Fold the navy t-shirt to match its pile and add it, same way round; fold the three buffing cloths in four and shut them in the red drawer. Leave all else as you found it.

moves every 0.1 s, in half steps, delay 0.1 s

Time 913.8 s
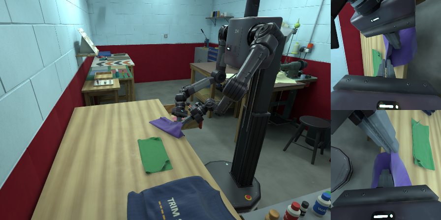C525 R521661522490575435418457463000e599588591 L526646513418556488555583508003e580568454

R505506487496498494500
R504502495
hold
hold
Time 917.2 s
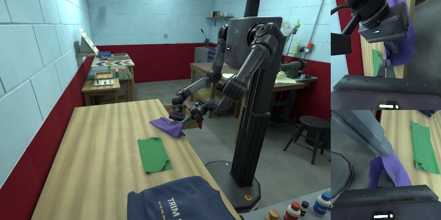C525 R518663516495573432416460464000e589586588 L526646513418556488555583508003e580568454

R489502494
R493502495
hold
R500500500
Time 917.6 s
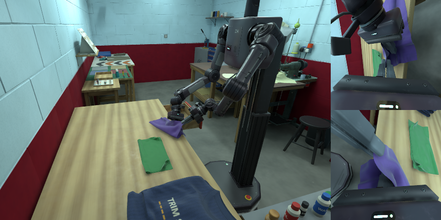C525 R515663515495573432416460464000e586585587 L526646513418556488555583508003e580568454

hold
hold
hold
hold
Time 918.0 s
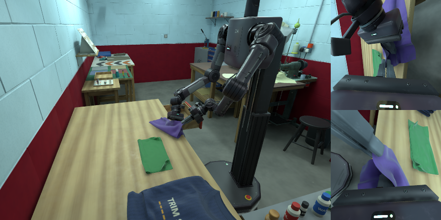C525 R515663515495573432416460464000e586585587 L526646513418556488555583508003e580568454

hold
hold
R502494507
R503486516
R507474528
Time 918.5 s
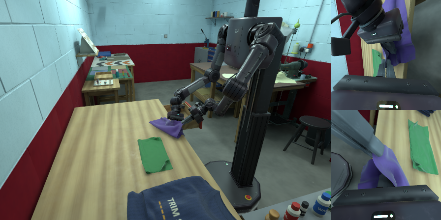C525 R515663515495573432416460464000e586585587 L526646513418556488555583508003e580568454

R513466539499502497500
R523464547499506491500
R533468550502510484500
R539474551502512477500
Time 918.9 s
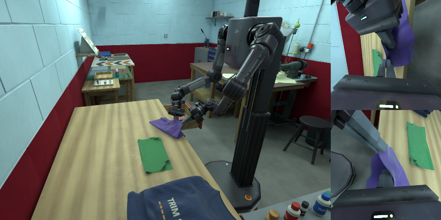C525 R518657523495573432414463466000e592587591 L526646513418556488555583508003e580568454

R542480547502514477500e526504499
R545486540502514477500
R545490534502512477500
R540492530504512478500
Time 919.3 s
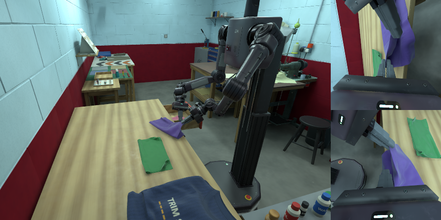C525 R527652533501575434406479475000e600588592 L526646513418556488555583508003e580568454

R538496525503512480500
R529496515501508485500e505502515
R518498509501504492500e499500521
R509498503
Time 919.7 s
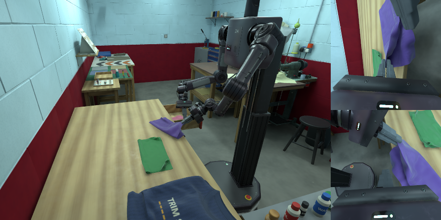C525 R534651539506576435402493483000e603588593 L526646513418556488555583508003e580568454

R504500500
hold
hold
hold
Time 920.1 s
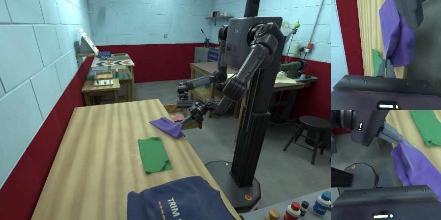C525 R535651539507576435402494483000e604588595 L526646513418556488555583508003e580568454

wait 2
R502498501 L506502502
L509506503499500502500
L513512505
L517520506499500504500
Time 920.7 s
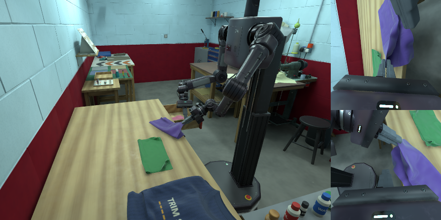C525 R535651539507576435402494483000e604588595 L527647514417555488555583508003e580569455

L521526506
L523526508501500504500e523524519
L521528506501500504500e531528520
L521530508501500504500e530526522
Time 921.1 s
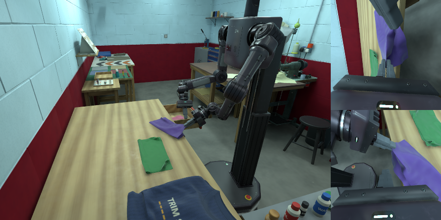C525 R535651539507576435402494483000e604588595 L531653515416553488552585508003e583573460

L519530507498500506500e530524522
L518530504498500506500e535526521
L514530503500500506500
L512526502500500506500
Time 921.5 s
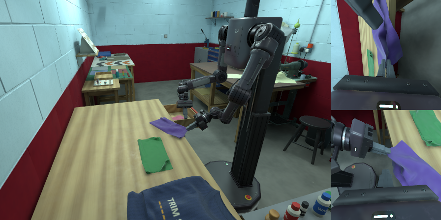C525 R535651539507576435402494483000e604588595 L534660516414550488549587507003e591579465

L508518503
L504512501499500502500
L502504501
hold
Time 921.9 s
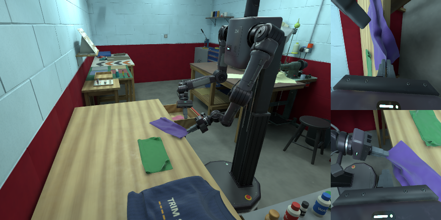C525 R535651539507576435402494483000e603588595 L535664517413547488547588507003e594582469

hold
hold
hold
L503500499
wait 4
R502498501
Re496508501 L501496498e495504496
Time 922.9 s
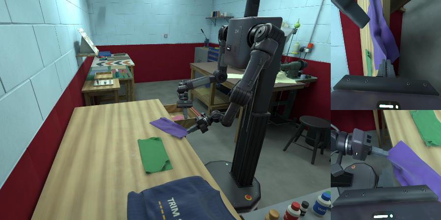C525 R535651539507576435402494483000e603588595 L535664516413547487547588507003e594582469

Re496514501 Le493510491
Re494518500 L502498501e493512491
Re492520510 Le492514493
Re490522528 Le491516490
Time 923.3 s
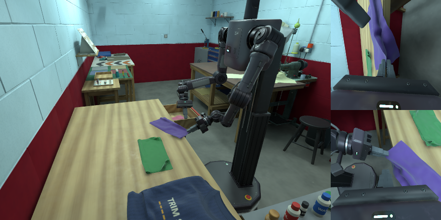C525 R535651539507576435402494483000e603591595 L535664516413547488547588507003e593583467

Re487524542 Le490520488
R502496501e483526545 Le489522490
Re482526542 Le489522490
Re480526542 Le489524490
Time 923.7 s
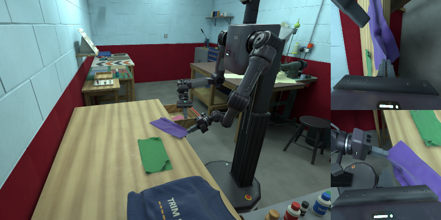C525 R535651539507576435402494483000e602596603 L535664516413547488547588507003e591588465

Re479526539 Le496528488
Re478526537 Le520538480
Re477524534 Le539544476
R503498499e478524532 Le542544479
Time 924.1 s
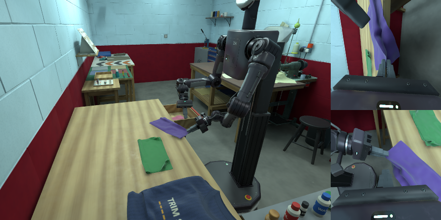C525 R535651539507576435402494483000e598602611 L535664516413548488547588507003e592594462

Re476522530 Le536542483
Re477522528 Le531540486
Re478520524 Le528536489
Re479518522 Le524532492
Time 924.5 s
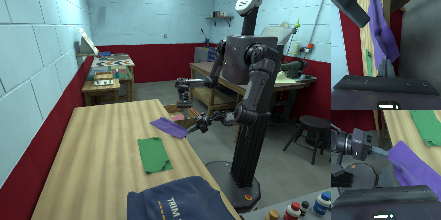C525 R535651539507576435402494483000e594607619 L535664516413548487547588507003e600604458

R502500501e480514518 Le520530492
Re484514515 Le517526494
Re485512512 Le514522497
L502500501e511518498
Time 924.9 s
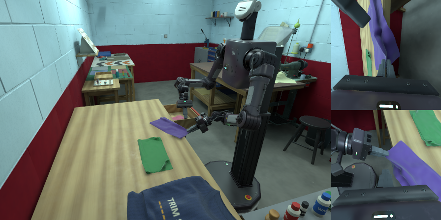C525 R535651539507576435402494483000e591611623 L535664516413547488547588507003e605610456

Re489506507 Le509514499
hold
R503500499
hold
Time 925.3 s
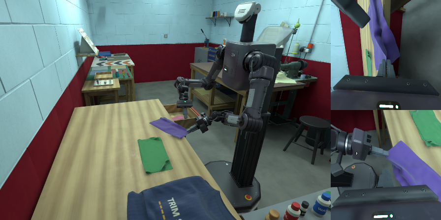C525 R535651539507576435402494483000e589612625 L535664516413547487547588507003e607613455

hold
hold
R494500493500498500500e481498499
R487500484501496498500e462492499
R475500474503492499500e439482492 L501500498
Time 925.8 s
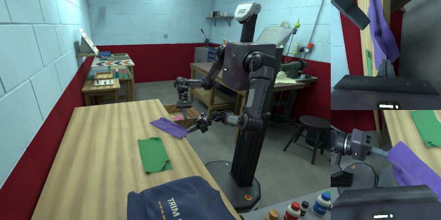C525 R534651538508576435402494482000e588612625 L535664516413547488547588507003e607613455

R467502462503486499500e421472484
R465504451503484499500e412466474
R467506445504484500500e414464466
R473508445504484500500e421462460
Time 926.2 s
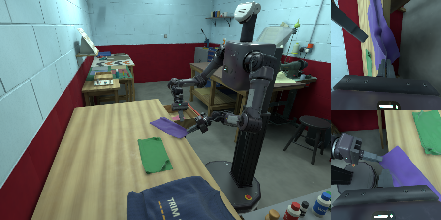C525 R527652529515577438404496472000e572607622 L535664516413547487547588507003e607613455

R480510444503482499500e429462455
R486516439502482501500e438462449
R491522437503484503500e449468441
R497526444502486505500
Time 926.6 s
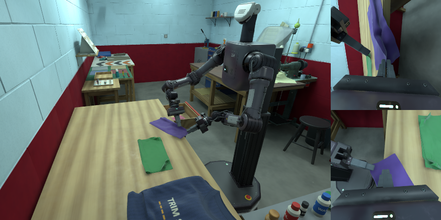C525 R522656516524578442409497459000e556599612 L535664516413547487547588507003e607614455

R502526454501488503500
R505522470
R504516484501498503500
R504510495
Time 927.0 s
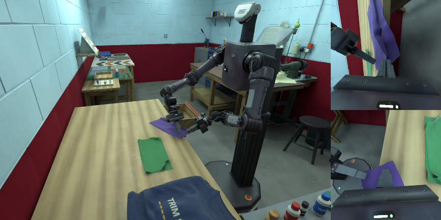C525 R522661507526579445412497453000e551596601 L535664516413547488547588507003e607614455

hold
hold
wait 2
R502500501
R502502501
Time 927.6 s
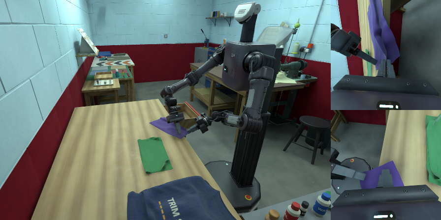C525 R522662507526580446412496452000e552596600 L535664516413547488547588507003e607614455

R502504501
R502504501
R502504501
hold
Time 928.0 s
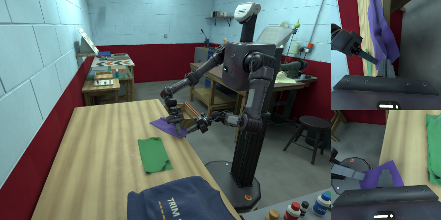C525 R522663507526580446412496452000e552596599 L535664516413547488547588507003e607614455

R502502501
R502504501
R504504501
R502496501
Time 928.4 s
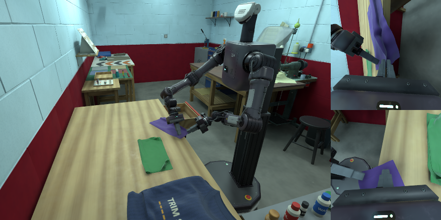C525 R522664507526580445412496453000e552596599 L535664516413547488547588507003e607614455

hold
R502498501
hold
hold
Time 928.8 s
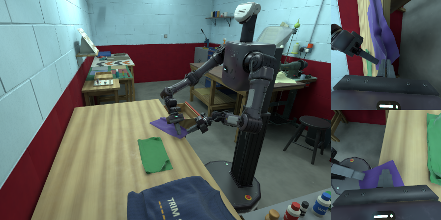C525 R522664507526580446412496452000e552596599 L535664516413547488547588507003e607614455

hold
R502500501
R502502501
L500498500
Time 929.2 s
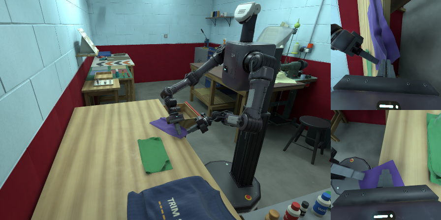C525 R522664507526580445412496453000e552596599 L535664516413547488547588507003e607614455

R500500500 L500496500e510500497
R498500499 L496494499500502500500e515500495
R497500497 L495492496499504502500e512498490
R494500493500500500500 L493490495e509498488
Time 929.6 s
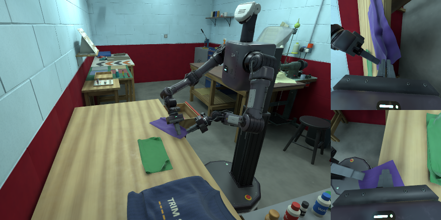C525 R522664506526580445412496453000e552596599 L535664516413547488547588506003e609614455

R490500492 L489488494499504502500e507496488
R486500491 L486488493499504502500e506494483
R487500489 L484490492501504503500e504492482
R487500489 L484492492501506503500
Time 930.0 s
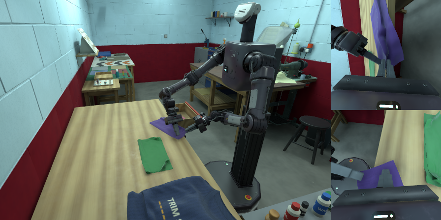C525 R519664505526580445412496452000e550595596 L532661514412546491546589504003e611613452

R485500488 L484494492499508502500
R482500485 L482496491499510502500
R482500485 L480496491499510502500
R480500484 L478496490500508500500
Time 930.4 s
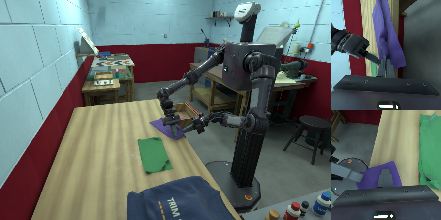C525 R515664502526580445412496452000e548592591 L527660512411545496545589502003e610610447

R478500484 L476494491502510501500
R476500483 L476496489502510501500
R476500483 L476498489499508502500
R480500484 L480496491499508502500
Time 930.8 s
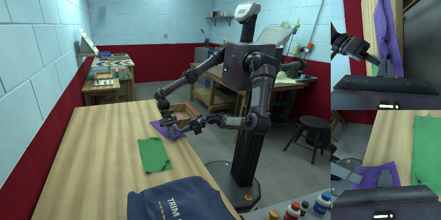C525 R510664498526580445412497452000e546587582 L522660509410544502544590499003e608606441

R485500488 L484498492500506500500
R490500492 L489498496500504500500
R495500496 L494498498500504500500
L499498502
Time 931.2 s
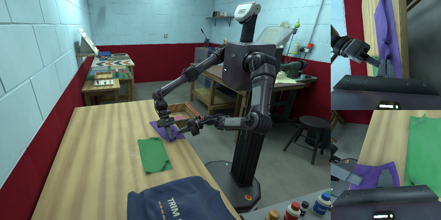C525 R507664495527580446412497452000e545580571 L518660507410544505544590497003e607603438

R502500501
hold
L501498503
hold
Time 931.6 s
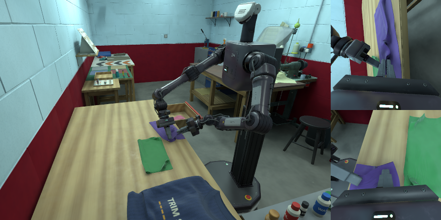C525 R506664495526580446412497452000e545578568 L518660508410544506544590497003e607603438

hold
L504498499500502500500
L507498494500504500500
L509498486500506500500
L511498481499508497500
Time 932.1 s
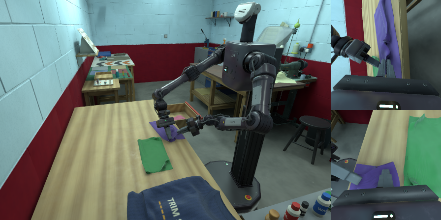C525 R506664495526580446412496452000e545577567 L518660507411544507544590496003e607602436

L512496479499510497500
L512496479501510498500
L512496479501510498500
L511496481499510497500
